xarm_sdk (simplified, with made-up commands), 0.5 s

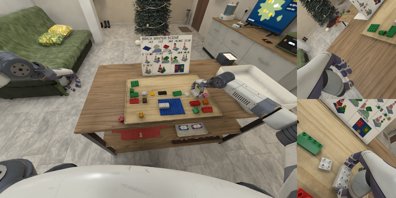R 645 -294 833, 0 0 -100, 95 32 0, 57, tips 15 10 125, 23 83 125, 6 83 125, -10 40 64, -21 39 57. L 469 429 991, 0 0 -100, -99 17 0, 16, tips 15 -31 124, 24 -62 126, 6 -62 125, -10 -40 66, -22 -39 60. Base. Head 5 51. Camera 126 7 1364, 62 6 -78, 9 -100 0
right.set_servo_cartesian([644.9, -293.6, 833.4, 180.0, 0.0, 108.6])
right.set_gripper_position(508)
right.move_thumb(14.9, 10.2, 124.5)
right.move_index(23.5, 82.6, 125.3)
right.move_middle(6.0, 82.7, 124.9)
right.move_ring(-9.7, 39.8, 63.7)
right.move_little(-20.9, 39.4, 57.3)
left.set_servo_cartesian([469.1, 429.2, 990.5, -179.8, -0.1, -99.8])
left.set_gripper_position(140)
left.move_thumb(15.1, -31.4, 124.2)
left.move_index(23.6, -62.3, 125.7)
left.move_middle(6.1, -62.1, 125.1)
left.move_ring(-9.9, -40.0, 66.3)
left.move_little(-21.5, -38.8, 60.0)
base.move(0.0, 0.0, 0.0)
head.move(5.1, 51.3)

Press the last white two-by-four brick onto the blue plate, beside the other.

right.set_servo_cartesian([645.0, -293.9, 856.1, 179.9, 0.0, 108.6])
right.set_gripper_position(376)
right.move_thumb(19.0, 54.4, 112.1)
right.move_index(21.6, 57.6, 121.3)
right.move_middle(6.1, 59.7, 118.9)
right.move_ring(-9.6, 39.7, 58.8)
right.move_little(-21.1, 40.4, 53.1)
left.set_servo_cartesian([468.9, 429.4, 990.6, -179.8, -0.1, -99.8])
left.move_thumb(15.4, -31.7, 124.5)
left.move_index(23.6, -62.2, 125.7)
left.move_middle(6.1, -62.9, 125.7)
left.move_ring(-9.9, -40.0, 66.4)
left.move_little(-21.4, -39.4, 59.7)
base.move(-0.1, 0.0, 0.0)
